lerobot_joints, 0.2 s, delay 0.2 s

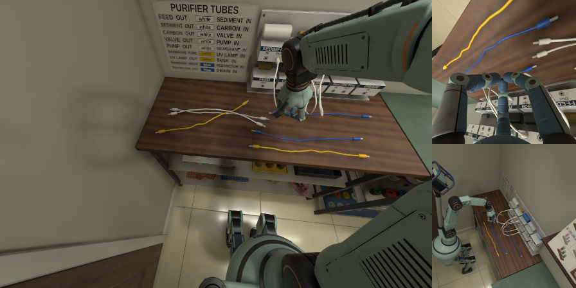R joints -8 4 107 -25 55 -2, 443 -24 146, 15 -31 -94, 92 40 1, 4, tips 0 -15 138, 6 4 146, -6 1 145. Torso joints 173. Base. Head 6 60. Camera 45 217 565, 49 5 -87, 10 -100 0
{"j1.pos": -7.7, "j2.pos": 4.1, "j3.pos": 106.5, "j4.pos": -25.4, "j5.pos": 54.9, "j6.pos": -1.7, "grip.pos": 3, "thumb_x.pos": 0.0, "thumb_y.pos": -15.3, "thumb_z.pos": 137.7, "index_x.pos": 6.5, "index_y.pos": 3.6, "index_z.pos": 145.6, "middle_x.pos": -6.4, "middle_y.pos": 1.3, "middle_z.pos": 145.0, "t1.pos": 172.9, "forward.pos": 0.0, "left.pos": 0.0, "turn_left.pos": 0.0, "pan.pos": 5.6, "tilt.pos": 60.3}

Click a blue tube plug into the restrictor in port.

{"j1.pos": -5.5, "j2.pos": 4.4, "j3.pos": 110.5, "j4.pos": -22.9, "j5.pos": 57.3, "j6.pos": 15.6, "grip.pos": 0, "thumb_x.pos": 0.0, "thumb_y.pos": -15.2, "thumb_z.pos": 137.6, "index_x.pos": 3.6, "index_y.pos": 2.2, "index_z.pos": 144.2, "middle_x.pos": -4.1, "middle_y.pos": 1.8, "middle_z.pos": 144.2, "t1.pos": 172.9, "forward.pos": -0.1, "left.pos": 0.1, "turn_left.pos": 0.0, "pan.pos": 5.6, "tilt.pos": 60.2}
